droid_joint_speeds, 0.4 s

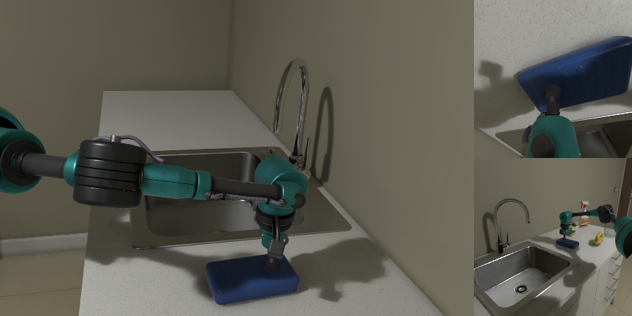R joints 30 101 -32 55 -67 77 97, 295 -647 944, 1 -1 -100, -66 75 -1, 0. Torso joints 427. Camera -330 -916 1444, 80 45 -38, 51 -86 6

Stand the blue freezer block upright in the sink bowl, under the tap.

[0.23, 0.23, -0.20, 0.22, 0.11, -0.04, -0.21, 1.00, 0.000]
